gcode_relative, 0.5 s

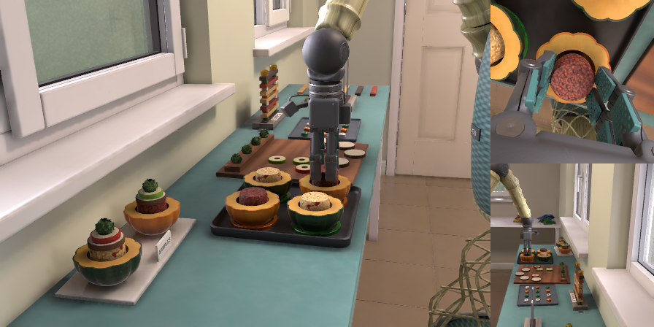R 541 177 83, -1 0 -100, -12 -99 0, 51. Camera 571 1182 431, 12 -94 -32, -99 -12 -4

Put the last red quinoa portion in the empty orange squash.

G91 G1 X0.1 Y0.5 Z-9.7 A0.0 B0.2 C0.0 S68.0
